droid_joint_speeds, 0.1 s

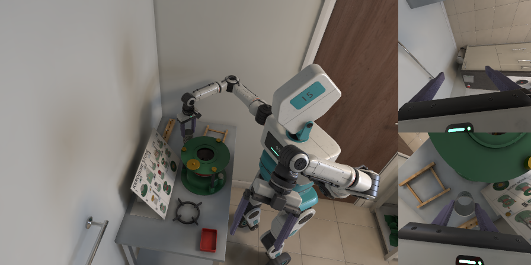R joints 94 90 -93 101 90 -91 91, 368 -512 181, 0 0 -100, 99 17 0, 63. L joints 156 26 -132 60 -66 93 -108, 551 342 618, 48 28 -83, -76 60 -24, 128. Torso joints 390. Base. Camera 878 569 1398, -33 -62 -71, -90 44 4

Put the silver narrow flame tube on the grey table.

[-0.42, -0.07, -0.25, -0.06, -0.12, 0.66, 0.02, 0.58, 0.00, 0.01, 0.00, 0.00, 0.00, 0.00, 0.00, 0.00, 0.000, 0.000, 0.000, 0.00]
